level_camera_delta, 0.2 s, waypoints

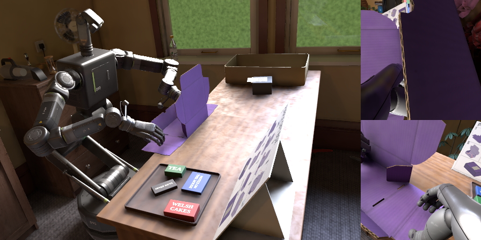R -188 630 1139, 23 91 34, 96 -16 -22, 48, tips 15 15 124, 21 78 126, 4 78 125, -12 79 122, -28 81 109. L 13 629 1374, 78 63 1, -9 9 99, 0, tips 13 -41 123, 22 -53 126, 3 -52 124, -12 -52 121, -27 -49 109. Base. Camera 1446, -5 43 90, 99 12 0

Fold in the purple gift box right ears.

R480500520500500500501t500500500i501501500m500500500l500500500 L499510501501500503500t507465481i497524488m501508496r500503499l499500500 B501500500
